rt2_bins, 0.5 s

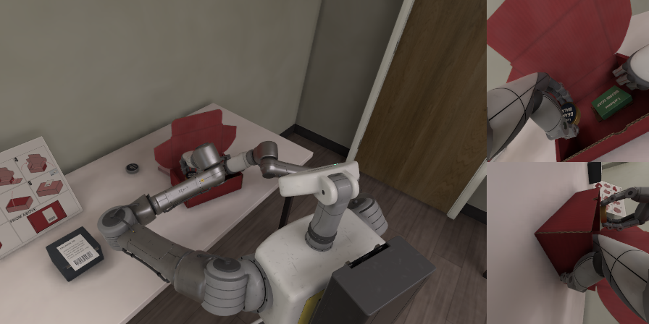R 686 -123 803, 69 -8 -72, 6 100 -5, 3, tips 17 42 133, 25 61 134, 7 62 134, -12 62 130. L 642 61 881, 11 1 -99, -99 -1 -11, 47, tips 13 -16 134, 25 -76 135, 7 -81 135, -11 -74 131. Base. Camera -258 470 1748, 64 -45 -62, -52 -85 9

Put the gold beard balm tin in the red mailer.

0 128 128 128 128 128 128 255 128 127 128 128 128 128 128 128 128 128 128 128 129 125 72 127 142 128 175 127 128 128 128 128 128 128 128 128 128 128 128 128 128 128
